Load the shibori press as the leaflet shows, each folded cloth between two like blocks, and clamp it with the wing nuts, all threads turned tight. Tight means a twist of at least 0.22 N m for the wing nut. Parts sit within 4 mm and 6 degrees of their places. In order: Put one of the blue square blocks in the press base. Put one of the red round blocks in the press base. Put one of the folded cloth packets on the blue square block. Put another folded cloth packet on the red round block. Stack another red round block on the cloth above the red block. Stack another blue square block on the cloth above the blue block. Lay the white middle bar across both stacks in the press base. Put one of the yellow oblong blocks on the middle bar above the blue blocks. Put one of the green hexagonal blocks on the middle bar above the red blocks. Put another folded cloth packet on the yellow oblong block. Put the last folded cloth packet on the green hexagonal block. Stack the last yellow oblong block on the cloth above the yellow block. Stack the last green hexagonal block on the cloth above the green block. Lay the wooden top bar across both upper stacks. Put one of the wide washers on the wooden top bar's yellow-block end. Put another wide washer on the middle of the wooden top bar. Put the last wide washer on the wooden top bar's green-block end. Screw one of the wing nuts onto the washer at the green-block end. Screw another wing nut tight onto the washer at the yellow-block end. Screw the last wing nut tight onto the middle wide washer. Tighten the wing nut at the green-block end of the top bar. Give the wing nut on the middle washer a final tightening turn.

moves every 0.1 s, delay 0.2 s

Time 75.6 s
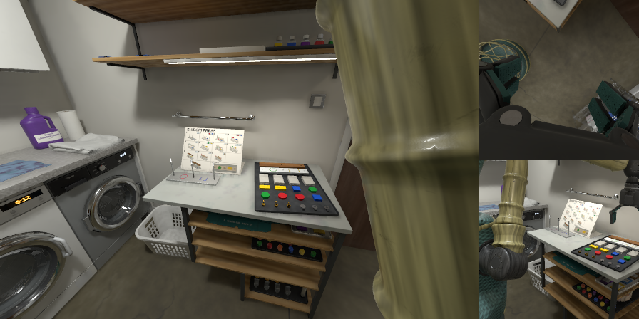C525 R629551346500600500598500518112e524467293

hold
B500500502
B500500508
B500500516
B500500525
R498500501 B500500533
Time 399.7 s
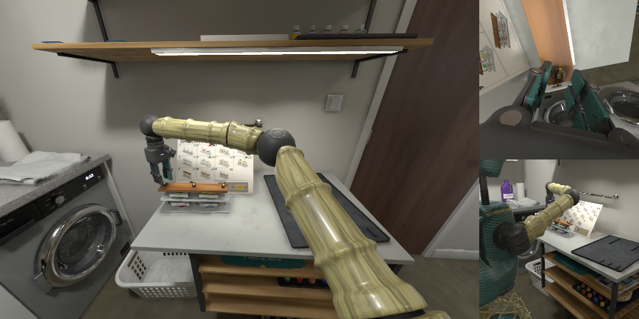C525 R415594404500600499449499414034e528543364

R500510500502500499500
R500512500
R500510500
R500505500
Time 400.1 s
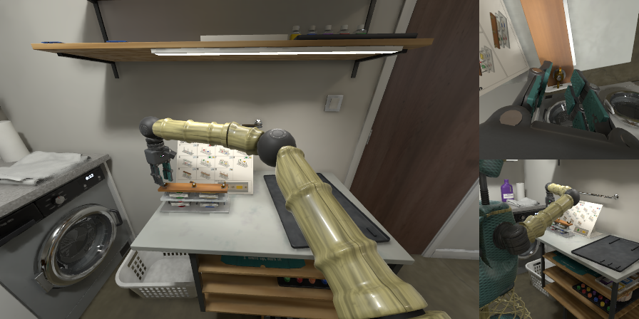C525 R415597405501600500449501414034e528543364

hold
hold
hold
R500500500500500500474
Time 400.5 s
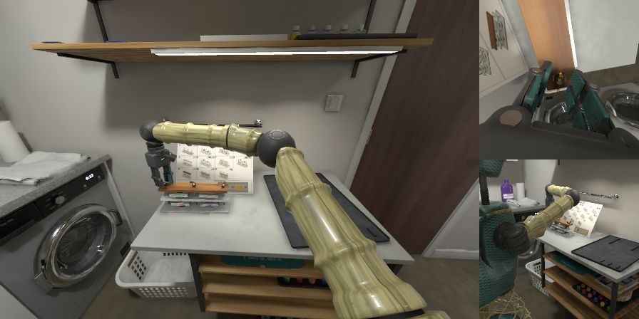C525 R415599405501600500449501414034e528544365

hold
hold
hold
hold
R500500500500500500495
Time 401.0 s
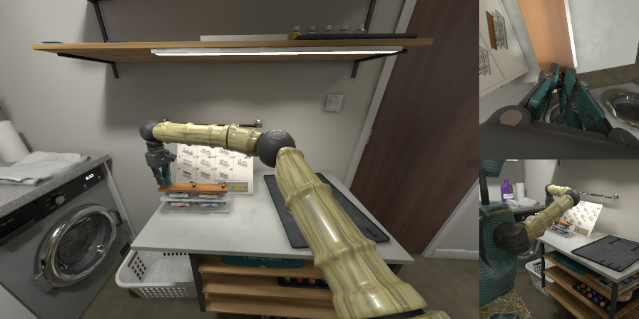C525 R415599405501600500449501414012e528544364

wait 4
R500500500500522500500e500497499
R500500500500544500500
R500500500500553499500e498490496
R500500500500553499500
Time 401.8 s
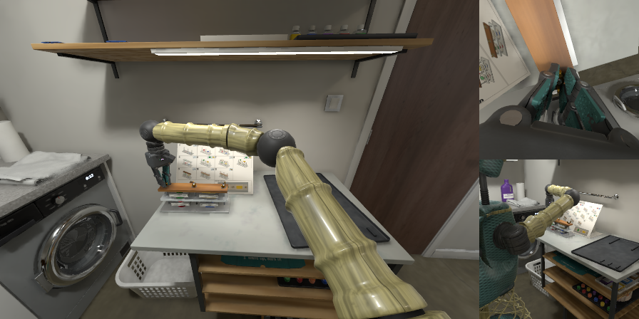C525 R415599405500600500424500435012e528542364

R500500500500554499500e497489495
R500500500500555499500
R500500500500554499500e497489495
R500500499500553499500
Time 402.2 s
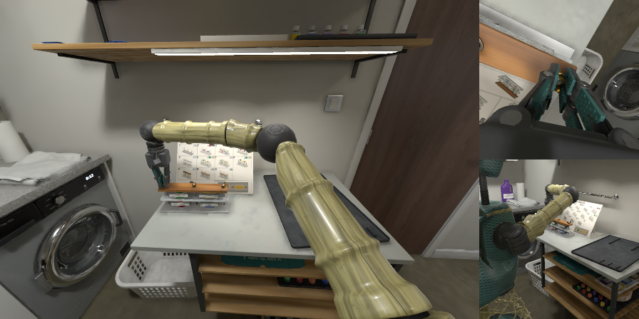C525 R415599405501600500400501510012e527537362

R500500499500554499500e497488494
R500500499499554499500
R500500499499554500500e496487494
R500500499500554499500
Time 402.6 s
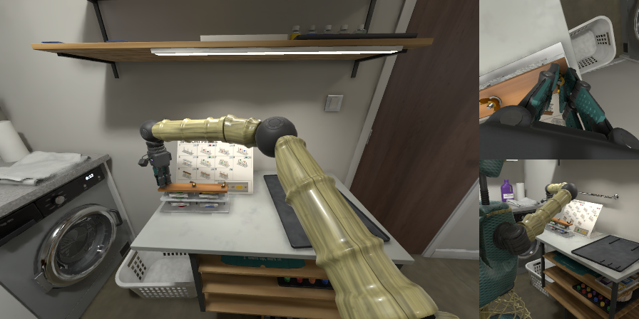C525 R415599405500600499438501578012e526532359

R500500499500554499500e495485492
R499500499499554499500
R499500499499553499500e494486491
R499501499499554499500
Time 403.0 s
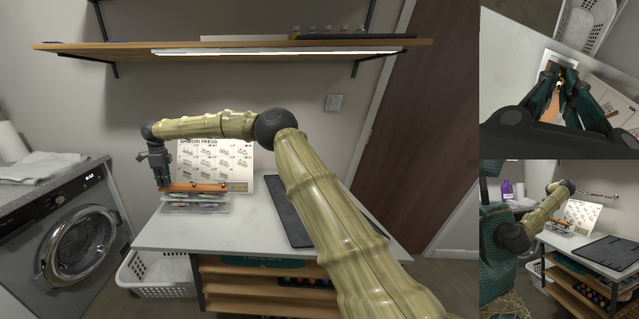C525 R415599405499600499513501599012e524526356

R499501499499554499500e493485489
R499501499500553499500
R499501499500554499500e490485488
R499501499499554499500
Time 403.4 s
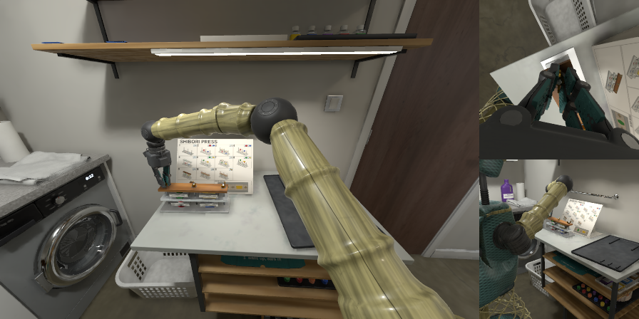C525 R415599405499600500580501559012e521519351

R499501499499554500500
R499501499499554499500e486485485
R499501499499554499500
R499501499500554499500e484486484
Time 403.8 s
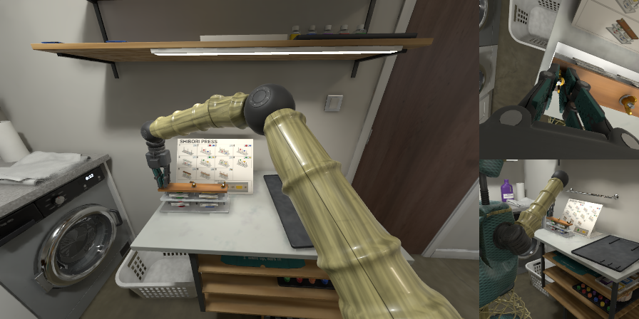C525 R415599405499600500599501484012e516512345

R499501499500554499500
R499502500500554499500
R499502500500553499500e481489482
R499502500500554499500
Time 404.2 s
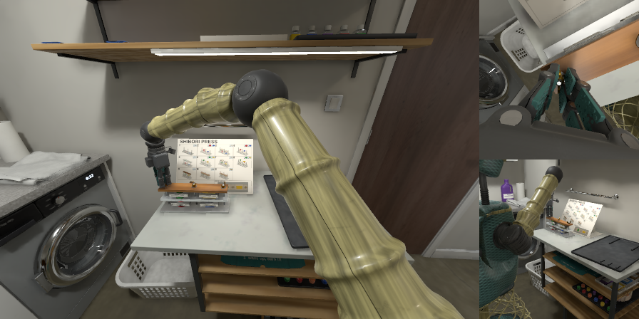C525 R415599405499600501556501417012e509506338

R499502500500555500500
R499502500500552499500e479494481
R499502500500545499500
R499502500500535499500
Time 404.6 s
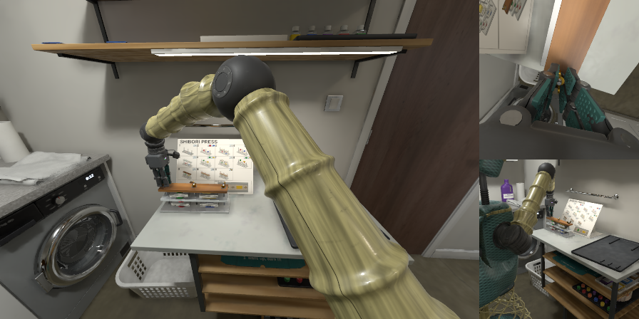C525 R416599405500600501480501402012e501502330

R499502500500520499500
R499502500500507500500
hold
R500502500500500500500
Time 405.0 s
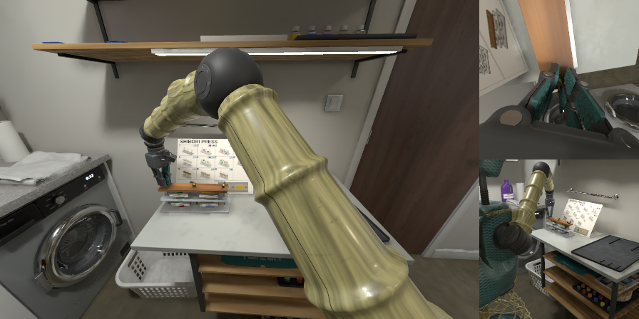C525 R415599405501600501449501414012e497501326

hold
hold
hold
R500500500500500500500
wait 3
R500501500500497500534
R499502500500491500500
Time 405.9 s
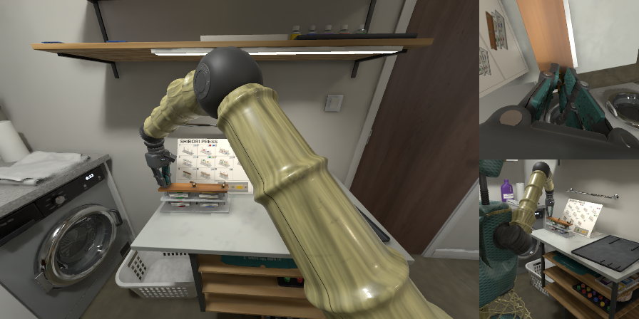C525 R416599405501600501449501414012e497501325

R499502500500473500500
R500501499500454500500e519505518
R501500500500444500500
R501499500500442501500
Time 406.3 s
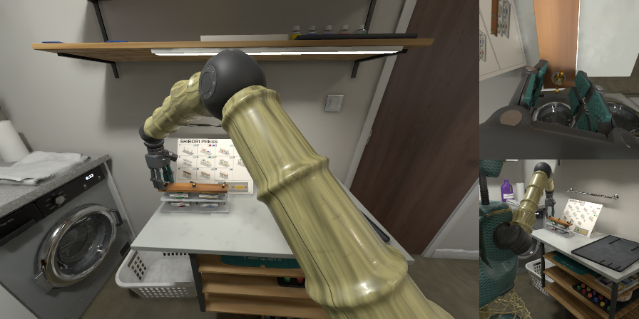C525 R415600405501600501485501401046e501502330

R499500500500442501500e523512521
R499499500500443501500
R501500500500443500500e520515521
R500500499501443501500
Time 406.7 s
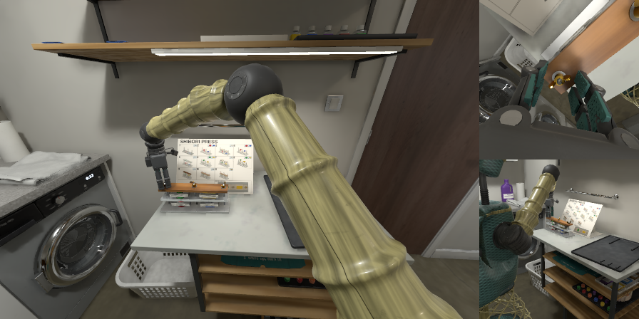C525 R415599405500600501566501425046e510507338

R500501499500443501500e518516519
R500500500500442500500
R500500501500443500500e513519517
R500500499500445500500
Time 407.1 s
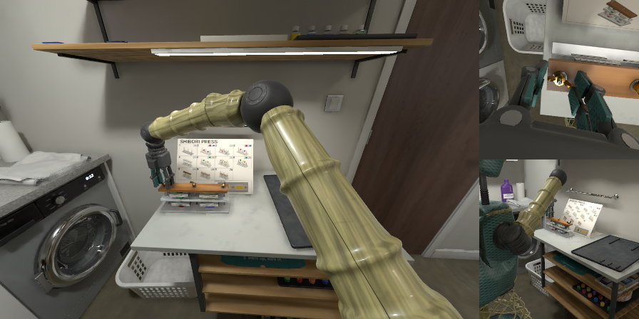C525 R415600405499600500600501501046e517513346

R500500499500446501500e511517514
R499500500500447501461
R500501500500461500500e506513509
R500500500501478500500
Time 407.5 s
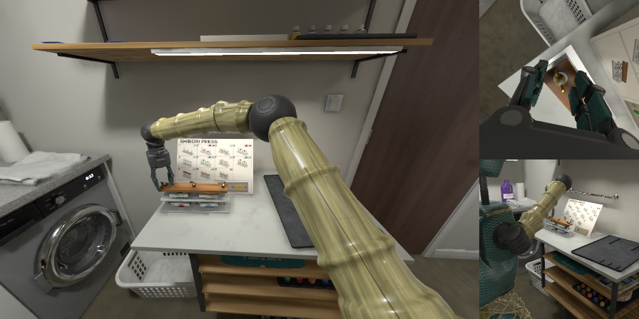C525 R415600405499600499568501574046e522521353

R500500499500490500500
hold
R500499499500500500500
hold
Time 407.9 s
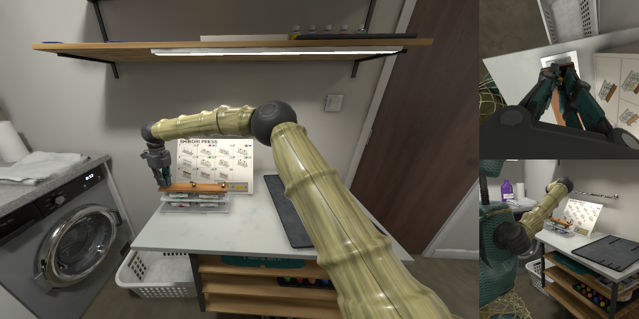C525 R416600405500600499550501586012e523523354

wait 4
R499499499500517500500
R499499499500533500500e496491494
R499499499500539500500
R499499499500540500500
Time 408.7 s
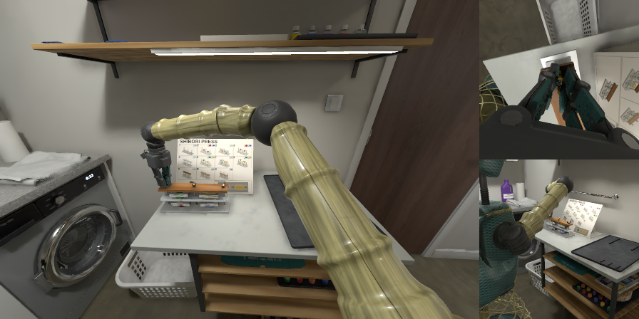C525 R415600405499600499564501577012e522521353

R499500499500540500500e492488490
R499500499499540500500
R499500500499539500500
R499500499500540499500e490489489
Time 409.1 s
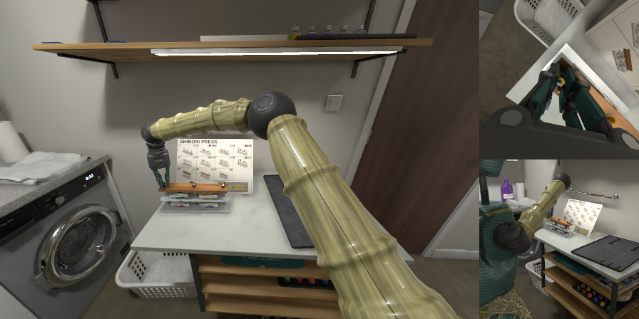C525 R415600405499600500596501529012e519516349

R499500499500540499500
R499500500500489501500
hold
R500500502
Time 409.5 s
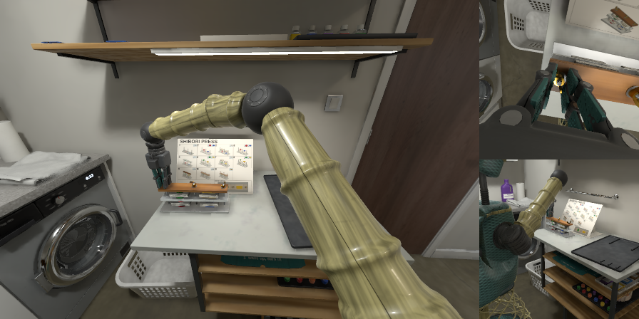C525 R415600405499600501598501482021e517513346

R499500501500500500500
hold
hold
hold
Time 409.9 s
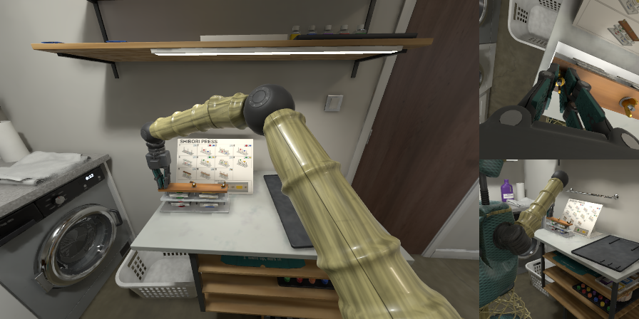C525 R416600405499600500600501506013e517514347

R500500500500500500500
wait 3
R500500500500501500517
hold
hold
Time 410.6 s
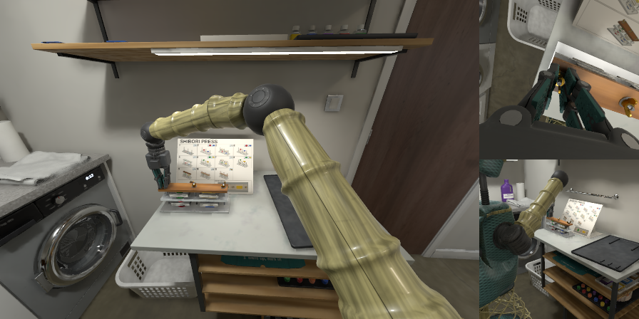C525 R416600404499600500600501506013e517513347

hold
hold
hold
hold
hold
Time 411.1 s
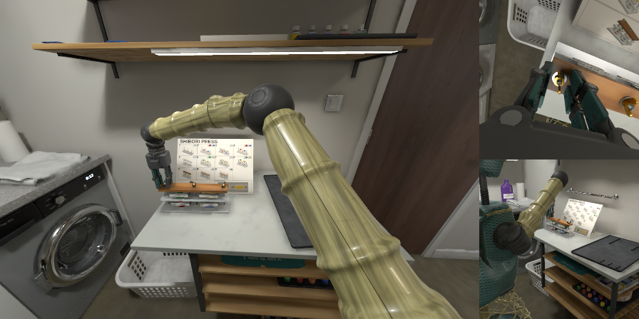C525 R416600405499600500600501505030e517513347

R500488500
R503477501
R516471500500500501500
R531475500500499500504e531483497
R546483500500497500500e543482499
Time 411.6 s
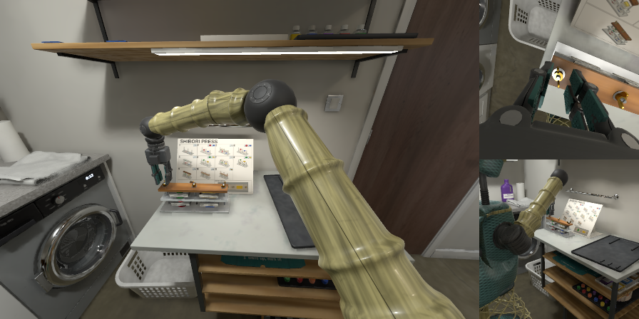C525 R418592405499600500600501505030e521509345

R554493499500496499500e549484499
R554502498500496499500e548487499
R549511498499496499500e542493501
R533517500e527499502
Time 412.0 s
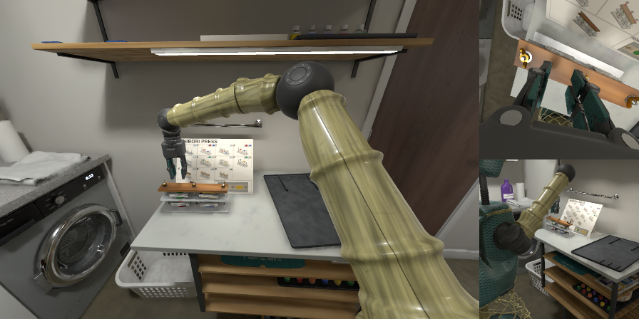C525 R440588404499600501599501510034e540502344

R516518500e512503503
R504512499e503503503
Re501501501
R501499500
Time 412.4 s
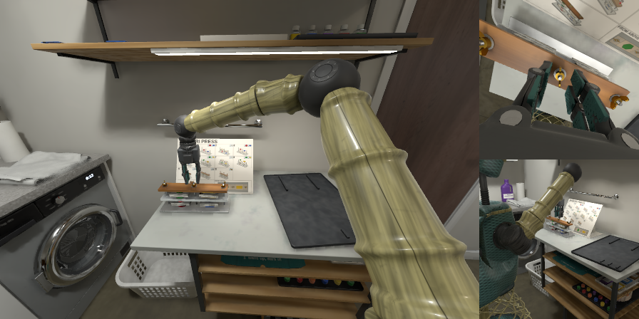C525 R449595404500600500599500512034e548503345

hold
hold
hold
hold
R499500500
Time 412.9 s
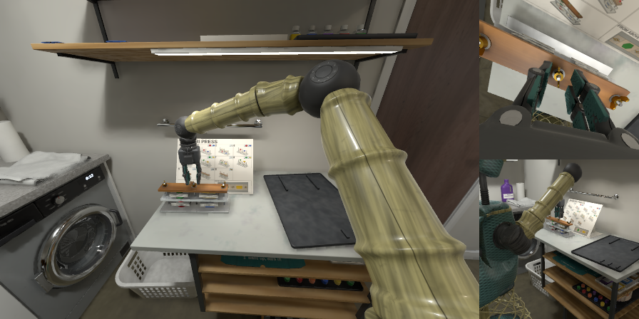C525 R449595404500600500599500512034e548503345

hold
hold
R500499499
hold
R500504500501499500500
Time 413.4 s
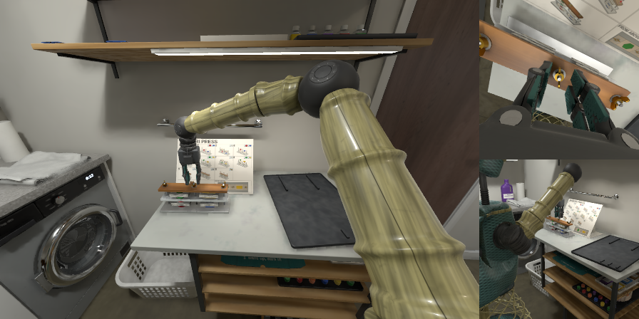C525 R449595404500600500599500512034e548503345

R500513500
R500515500500499499500
R500508500
hold
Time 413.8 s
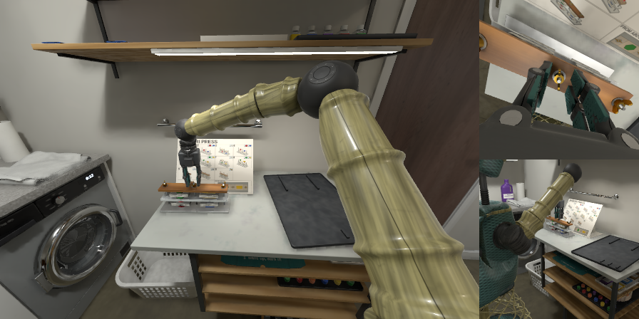C525 R449599404501600501599499513034e547504346

R500499499
hold
R499500500500500500473
hold
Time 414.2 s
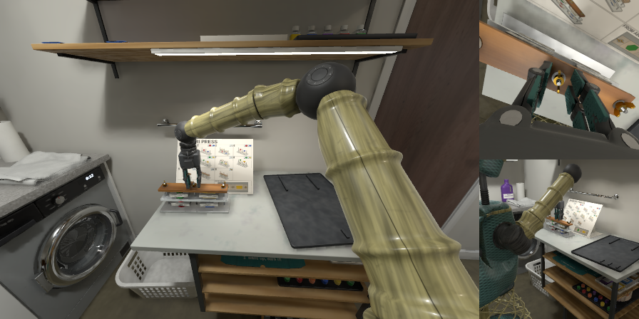C525 R449599404501600501599499514034e547504346

R500500499
hold
hold
hold
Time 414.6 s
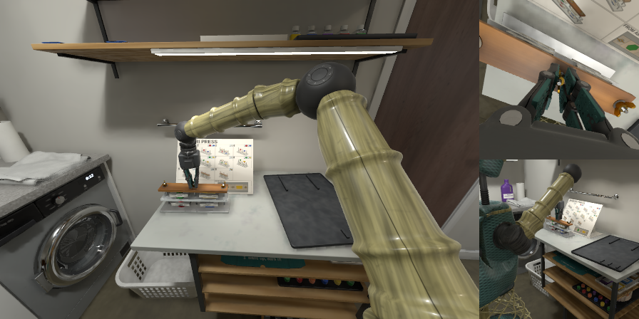C525 R449599404501600501599499514012e547504346

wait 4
R500500500500518500500e495495495
R500500500500535500500
R499500500500539500500e485487488
R499500500500537499500
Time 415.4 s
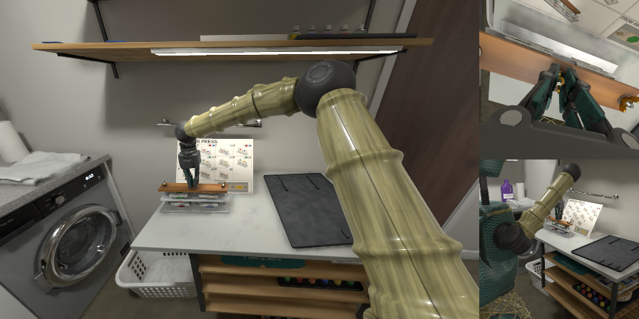C525 R449599404500600500599500488012e545501344

R500500500500536499500e484488488
R500501500500535499500
R500501500500535499500
R499501500500536499500e482490487
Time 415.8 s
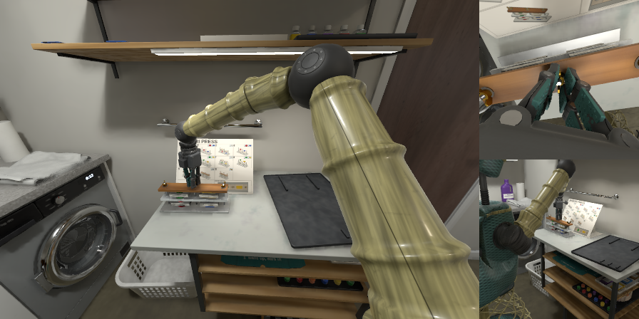C525 R449599404501600500579499439012e539496339

R499501500500535499500
R499501500500535499500
R499501500500536499500e482492487
R499501500500535499500
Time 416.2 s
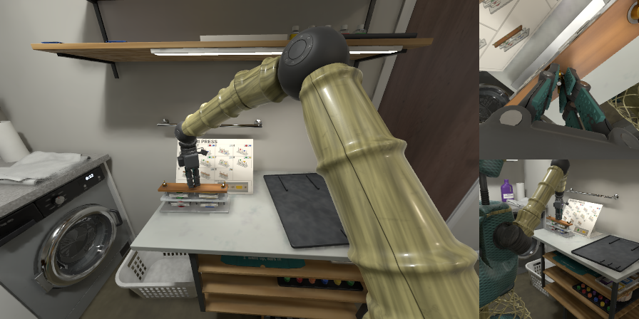C525 R449599404501600499537499407012e531492333

R500501500500535500500
R499501500500535500500
R499501500500535499500e480495487
R499502500500536499500
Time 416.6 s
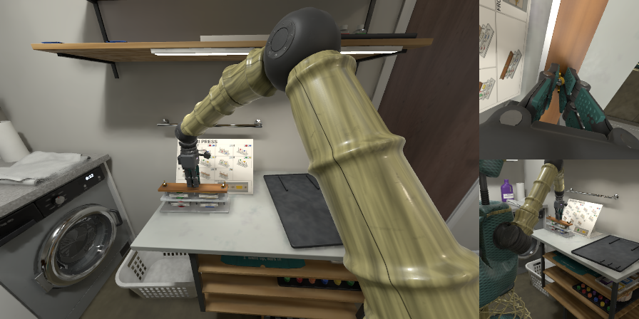C525 R449599404500600499484499401012e523488327

R499502500500536499500
R499502500500533499500
R499502500500520500500
R500500500500497500500
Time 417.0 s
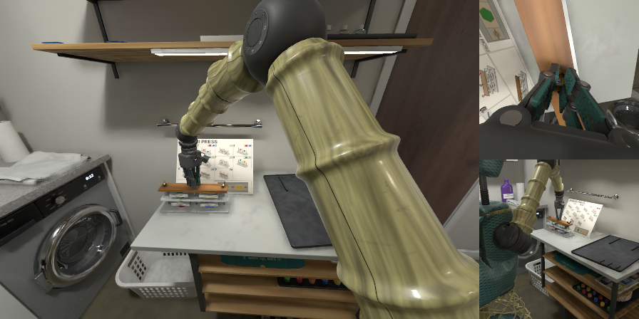C525 R449599404500600499439499421014e514486320

hold
hold
hold
hold
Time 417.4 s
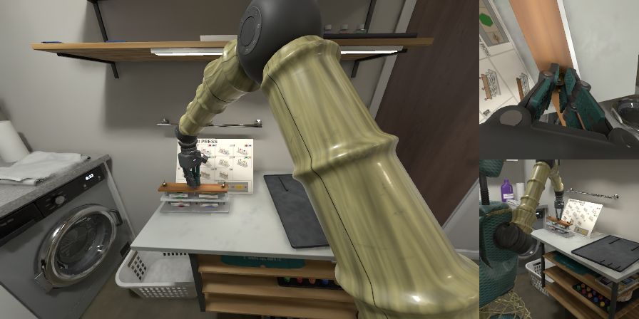C525 R449599404500600499442500419013e515486320

hold
hold
R500500500500502500517
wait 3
R500500500500500500500
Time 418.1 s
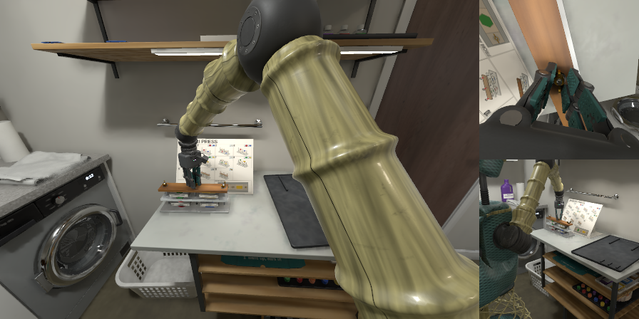C525 R449599404500600499441500419030e514486320

hold
hold
R500485500
R500471497500500500540e508490491
R499466485500500500540
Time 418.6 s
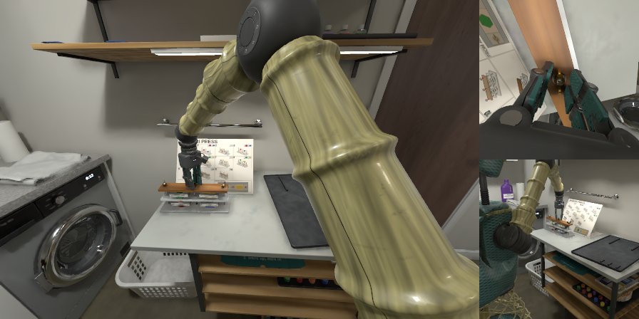C525 R449597404500600499441499419030e515486319

R499470470500500500540
R497477453500500500534e507473464
R497485444e507474461
R498491452e505480467
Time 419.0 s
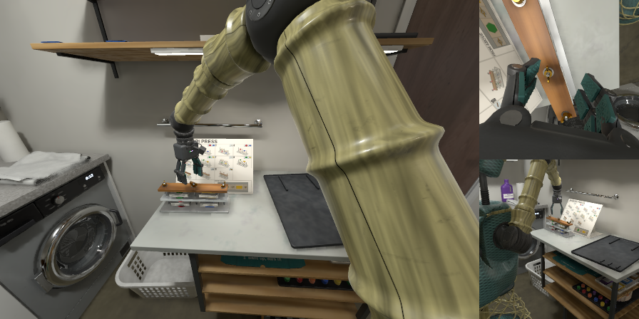C525 R449585392500600499441500419080e518477308

R498494466e503487477
R499497482
hold
hold
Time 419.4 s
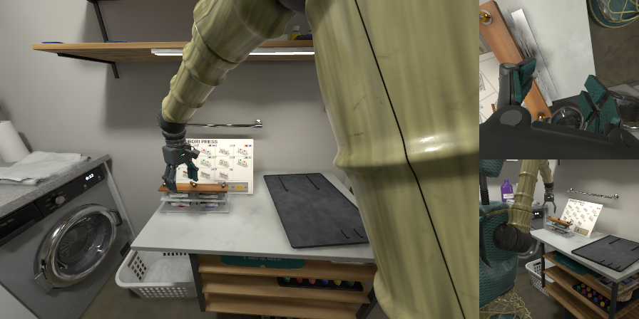C525 R448581377500600500441500419080e520470297

hold
hold
hold
hold
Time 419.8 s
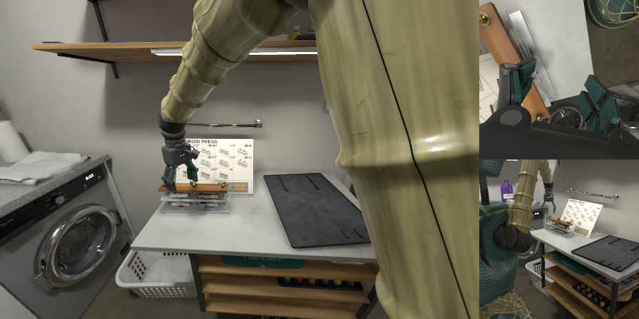C525 R448582377500600499441499419080e520470298

hold
hold
hold
hold
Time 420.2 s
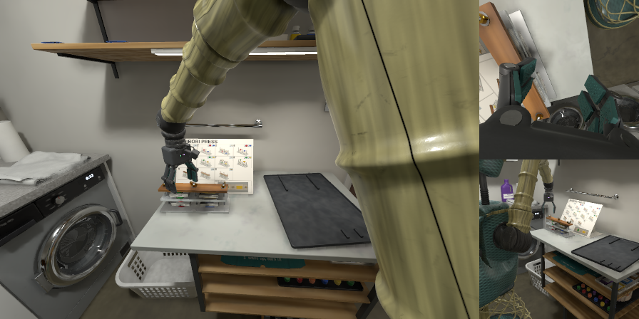C525 R448582377500600499441499419080e520470298

hold
hold
hold
hold
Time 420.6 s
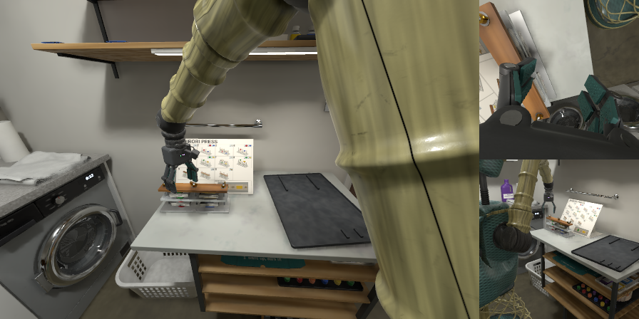C525 R448582377500600499441499419080e520470298

done
